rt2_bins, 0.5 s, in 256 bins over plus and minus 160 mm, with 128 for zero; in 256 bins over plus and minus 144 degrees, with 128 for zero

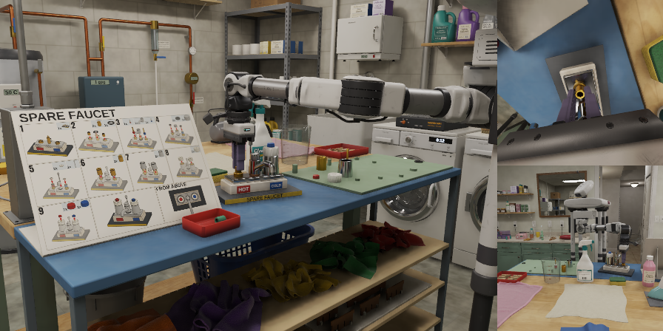R 686 440 951, 0 0 -100, 99 -14 0, 17. Base. Camera -339 1082 1208, 82 -54 -21, -55 -84 1

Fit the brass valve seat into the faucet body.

0 128 128 122 128 128 128 186 128 128 128
